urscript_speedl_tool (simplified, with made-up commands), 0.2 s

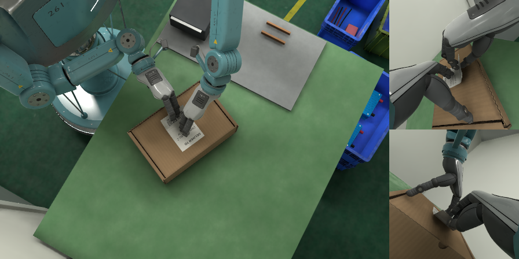R -62 1287 320, 29 73 -62, 40 -68 -62, 1, tips 15 38 124, 22 54 125, 5 55 124. L 0 1307 327, 2 100 1, 54 -2 84, 96, tips 15 13 123, 21 -106 124, 4 -107 125. Base. Camera 1408, 0 98 21, 100 0 0

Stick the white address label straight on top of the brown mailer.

right: speedl(in_tool([0.000, 0.000, 0.000, 0.00, 0.00, 0.00]), a=5)
right: rq_move(197)
right: set_thumb([0.000, -0.056, 0.000])
right: set_index([0.001, 0.057, -0.001])
right: set_middle([0.000, 0.047, 0.004])
left: speedl(in_tool([0.000, 0.000, 0.000, 0.00, 0.00, 0.00]), a=5)
left: rq_move(0)
left: set_thumb([0.000, 0.000, 0.000])
left: set_index([0.000, 0.000, 0.000])
left: set_middle([0.000, 0.000, 0.000])
set_base([0.000, 0.000, 0.00])
